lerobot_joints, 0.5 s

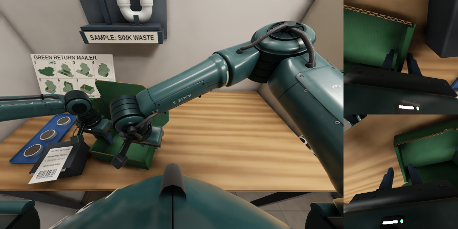R joints 106 -4 -103 108 -91 79 -58, 324 81 96, 24 -4 -97, 18 98 0, 40. L joints 107 65 -123 119 88 -71 41, 382 288 30, 0 0 -100, 20 98 0, 34. Torso joints 310. Base. Head 0 45. Camera 111 0 460, 71 0 -71, 1 -100 0
{"right_j1.pos": 106.2, "right_j2.pos": -3.8, "right_j3.pos": -102.8, "right_j4.pos": 108.4, "right_j5.pos": -91.1, "right_j6.pos": 79.2, "right_j7.pos": -57.8, "right_grip.pos": 36, "left_j1.pos": 106.8, "left_j2.pos": 64.5, "left_j3.pos": -123.2, "left_j4.pos": 118.9, "left_j5.pos": 87.9, "left_j6.pos": -70.9, "left_j7.pos": 40.8, "left_grip.pos": 31, "t1.pos": 309.6, "forward.pos": 0.0, "left.pos": 0.0, "turn_left.pos": 0.0, "pan.pos": 0.3, "tilt.pos": 45.0}

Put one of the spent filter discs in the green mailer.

{"right_j1.pos": 106.1, "right_j2.pos": -3.9, "right_j3.pos": -102.9, "right_j4.pos": 108.4, "right_j5.pos": -91.2, "right_j6.pos": 79.1, "right_j7.pos": -57.2, "right_grip.pos": 36, "left_j1.pos": 109.8, "left_j2.pos": 69.4, "left_j3.pos": -121.7, "left_j4.pos": 124.4, "left_j5.pos": 84.9, "left_j6.pos": -71.6, "left_j7.pos": 42.6, "left_grip.pos": 32, "t1.pos": 309.7, "forward.pos": -0.1, "left.pos": -0.1, "turn_left.pos": 0.0, "pan.pos": 0.3, "tilt.pos": 45.0}
